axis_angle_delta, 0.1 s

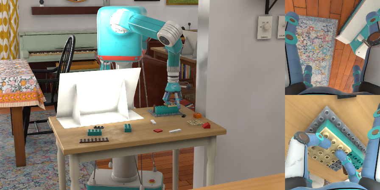R 302 -249 792, 0 -1 -100, -92 -40 1, 15, tips 0 -12 111, 87 0 116, 0 16 112, -87 0 116. L -131 349 476, 7 -3 -100, 97 -22 8, 126, tips 0 73 123, 73 0 123, 0 -73 123, -73 0 123. Base. Camera 338 -2334 1339, -9 97 -23, 100 10 0

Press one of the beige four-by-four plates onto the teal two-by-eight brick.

right position: 0.0 0.0 0.0; rotation: -0.34 -0.69 0.64 0.1; gripper: 2.1; thumb: 0.0 -0.5 0.0; index: 0.8 0.0 -0.7; middle: 0.0 0.1 0.0; ring: -0.6 0.0 -0.4
left position: 0.0 0.0 0.0
base: 0.0 0.0 0.0
